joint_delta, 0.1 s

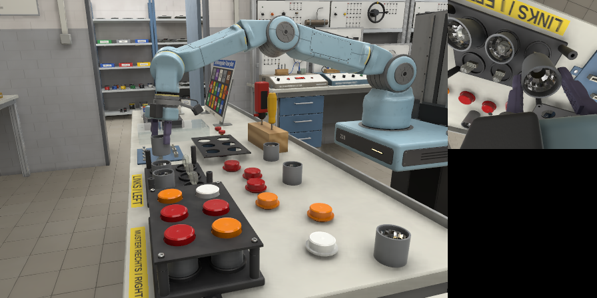R joints 1 68 14 41 -28 75 -45, 791 69 111, 12 12 -98, 51 -86 -5, 48. Torso joints 523. Base. Camera 831 952 335, -21 -94 -28, -97 23 -3

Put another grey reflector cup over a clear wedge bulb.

R501511498481498508492492 B500500500
